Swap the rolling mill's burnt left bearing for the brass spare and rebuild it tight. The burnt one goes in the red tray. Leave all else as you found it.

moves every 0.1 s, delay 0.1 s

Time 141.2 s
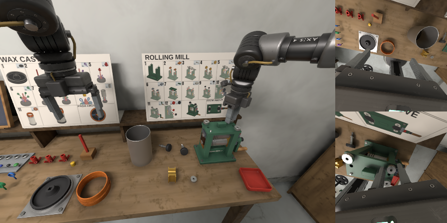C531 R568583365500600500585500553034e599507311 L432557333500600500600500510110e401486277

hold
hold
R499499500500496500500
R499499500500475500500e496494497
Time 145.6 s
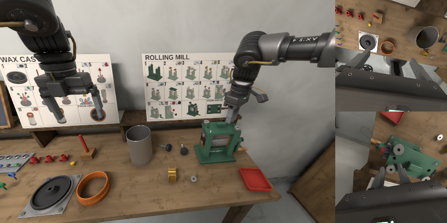C531 R568583365500600500415500447034e598506311 L432557333500600500600500510110e401486277

R500499500500541500500
hold
R500500500500504500500
hold
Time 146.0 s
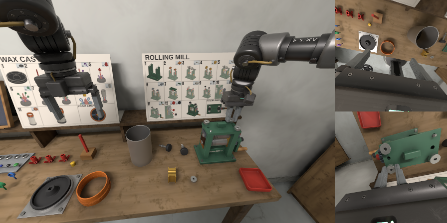C531 R568583365500600500400500492022e599507311 L432557333500600500600500510110e401486277

hold
R499500500500495500500 L499500500
R499500500500474500500e497493496
R499500500500451500500
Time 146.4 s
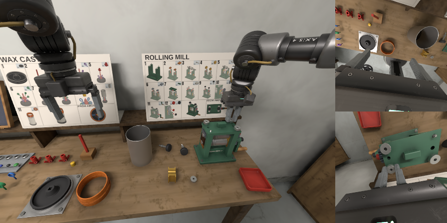C531 R568583365500600500401500488021e598507311 L432557333500600500600500510110e401486277

R499500500500437500500
R499500500500434500500
R499500500500434500500e497495497
R500500500500434500500
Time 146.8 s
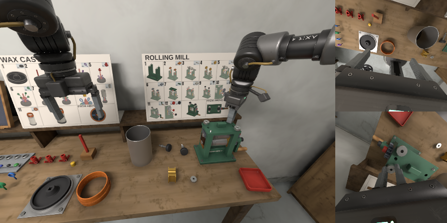C531 R568583365500600500450500413021e596503309 L432557333500600500600500510110e400487277

R500500500500432500500e500500499
R500500500500433500500
R500499500500433500500e501500500
R500497500500437500500
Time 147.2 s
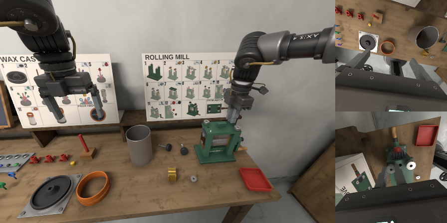C531 R568582365500600500526500404021e596502309 L432556333500600500600500510110e401486277

R500498500499458500500
R500499500500482500500
R500499500500496500500 L500500500
hold
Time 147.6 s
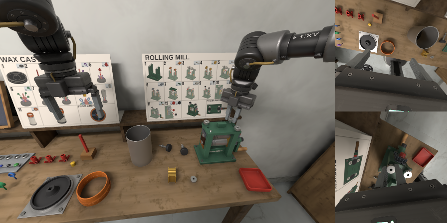C531 R568582365500600500568500427021e595501308 L432557333500600500600500510110e401487277

hold
R500500500
R499497500
R499491500
R496483498500502500500
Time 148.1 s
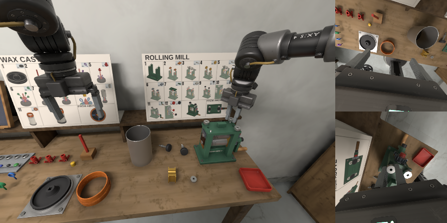C531 R568582365500600500569500427021e595501308 L432557333500600500600500510110e401486277

R490475496500506500500
R478473491500514500500
R464476486500525500500
R453483481500536500500
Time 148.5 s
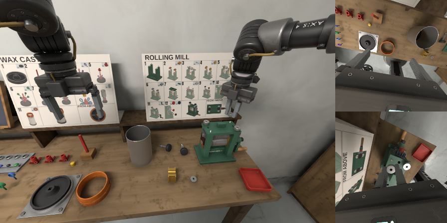C531 R564574364500600500562500422021e591497306 L432557333500600500600500510110e400487277

R446490478500543500500e479493500
R444499477500546500500e478496503
R443508477500547501500e477499506
R448521479500548501500e481507513
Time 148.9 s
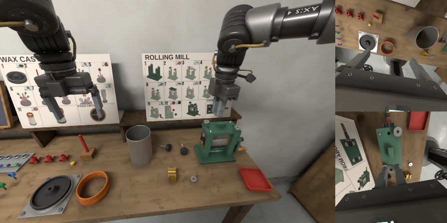C531 R545569356501600501514500401021e584494306 L432557333500600500600500510110e401486277

R456535482500548501500e486517520
R465548487500548501500e491528528
R474556490500548501500e494536531
R481560493500548501500e495540531
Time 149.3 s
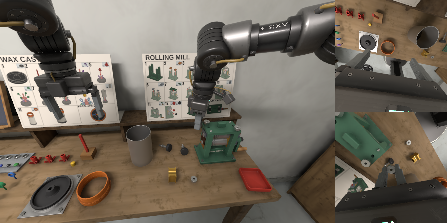C531 R527581349501600500452501412021e578500313 L432557333500600500600500510110e401487277

R487562494500547501500e496543529
R491560496500545500500e496542526
R495559497500542500500e496542523
R497551499501533500500
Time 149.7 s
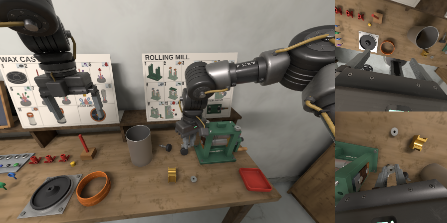C531 R521605346500600500409500458021e575516324 L432557333500600500600500510110e401486277

R499543499501521500500
R499531499501510500500
R500521499
R500512500500501500500
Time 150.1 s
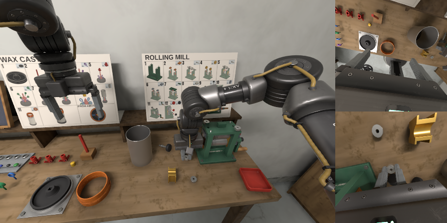C531 R520623346500600500401500489021e574529330 L432557333500600500600500510110e401486277

R500507500
R500503500500500500513
hold
hold
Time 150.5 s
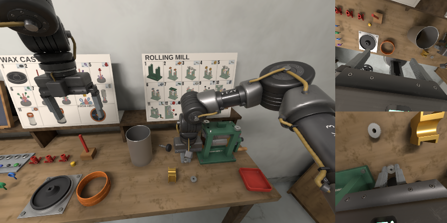C531 R520626346500600500400500490021e573531331 L432557333500600500600500510110e401487277

hold
hold
hold
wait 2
R500490500
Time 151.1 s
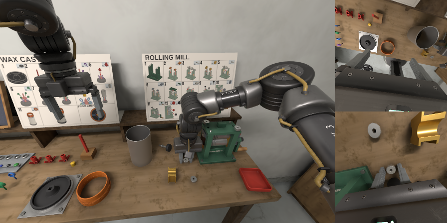C531 R520626346500600500401500490034e573531331 L432557333500600500600500510110e401486277

R500479500500502500500
R500467500500511500500
R500462500500523500500
R501457501500540500500e504472487
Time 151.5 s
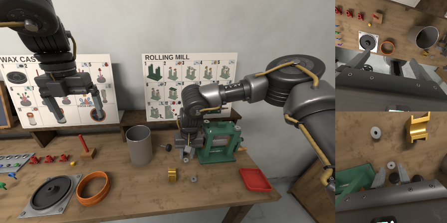C531 R520617346500600500400500499034e574527329 L432557333500600500600500510110e401486277

R501457501500554500500e502468484
R502456501500561500500e500465482
R502456501500564500500e499466481
R503456502500564500500e498467480
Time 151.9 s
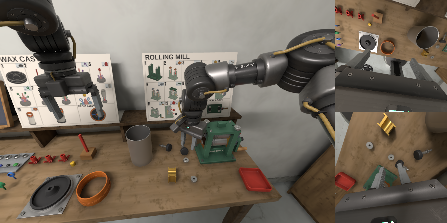C531 R521600346500600500424500565034e576515324 L432557333500600500600500510110e401486277

R504457503500564500500e497469479
R505456504500565500500e497471479
R507457506500565500500e496472478
R511460508500564500500e496476480
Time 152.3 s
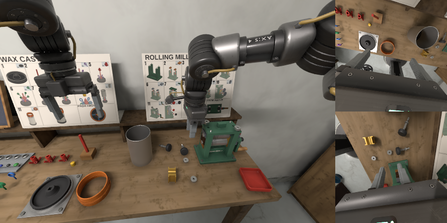C531 R522583348500600500500500600034e575503316 L432557333500600500600500510110e401486277

R515463512500564500500e497480482
R521475517500561500500e500486488
R526490520500558500500e504497497
R529505523500558500500e511509507
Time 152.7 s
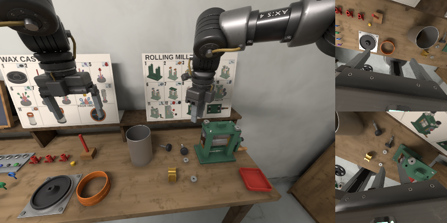C531 R530571354500600500581500559034e575495309 L432557333500600500600500510110e401486277

R530514523500556500500e514517513
R525520520500543500500
R519523515500528500500
R511522508500514500500
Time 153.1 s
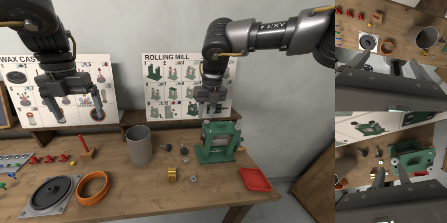C531 R539576361500600500600500506034e579500312 L432557333500600500600500510110e401486277

R504519503
R500513500
R499508500501500500478
R500503500
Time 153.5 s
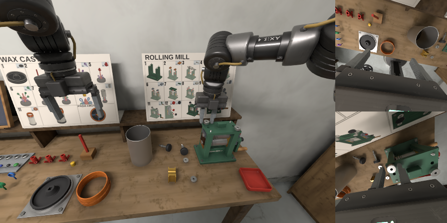C531 R541583362500600500600500498034e582505316 L432557333500600500600500510110e401486277

hold
hold
R498500499499499500500
L499500499
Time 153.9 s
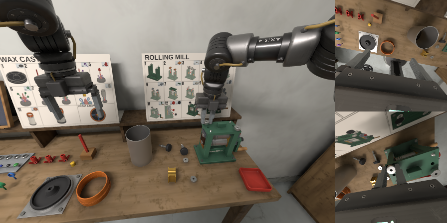C531 R541584363500600501600500498022e583505316 L432557333500600500600500510110e401486277

hold
hold
hold
R498500499500475500500
R499500499500451500500e495491494
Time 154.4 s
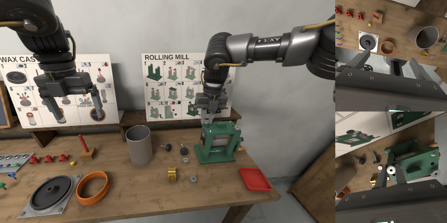C531 R541584363500600500600500499022e582505316 L432557333500600500600500510110e400486277

R499500499500435500500
R499500499500434500500
R499500499500434500500
R500500499500434500500e499498500 L501500501
